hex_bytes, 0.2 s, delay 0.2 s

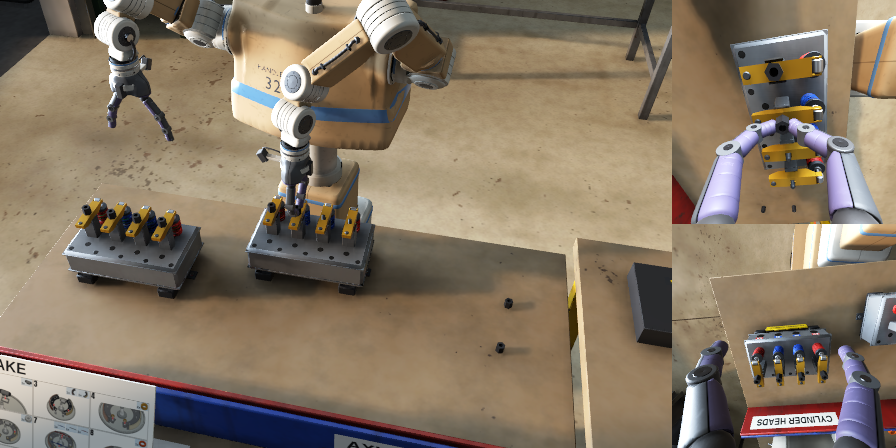R -434 844 1214, 0 100 0, 94 0 -34, 126, tips 0 -74 146, 0 74 147. L -79 960 1082, 0 100 0, 31 0 95, 8, tips 0 11 145, 0 -14 146. Base. Camera 1142, 0 68 73, 100 -1 0

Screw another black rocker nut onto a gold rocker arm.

8008008008008008000008008008008008008007FD80A8048037FE6ADE058008468098007BA808800800800
